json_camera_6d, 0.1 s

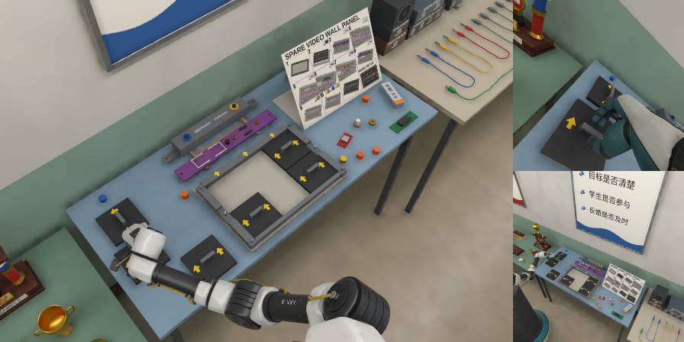R -358 243 1430, 1 57 82, -66 -61 44, 26, tips 15 26 124, 24 68 126, 6 67 125, -10 40 66, -21 40 59. Base. Camera 1367, -1 -57 -82
{"arm": {"position": [-0.358, 0.243, 1.430], "rotation": [-0.753, 0.546, -0.367, -0.658, -0.615, 0.435], "gripper": 0.026, "thumb": [0.015, 0.026, 0.124], "index": [0.024, 0.068, 0.126], "middle": [0.006, 0.067, 0.125], "ring": [-0.010, 0.040, 0.066], "little": [-0.021, 0.040, 0.059]}, "base": [0.000, 0.000, 0.000]}

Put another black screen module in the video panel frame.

{"arm": {"position": [-0.358, 0.251, 1.441], "rotation": [-0.753, 0.545, -0.368, -0.658, -0.616, 0.434], "gripper": 0.027, "thumb": [0.015, 0.026, 0.124], "index": [0.024, 0.068, 0.126], "middle": [0.006, 0.067, 0.125], "ring": [-0.010, 0.040, 0.065], "little": [-0.022, 0.039, 0.059]}, "base": [0.000, 0.000, 0.000]}
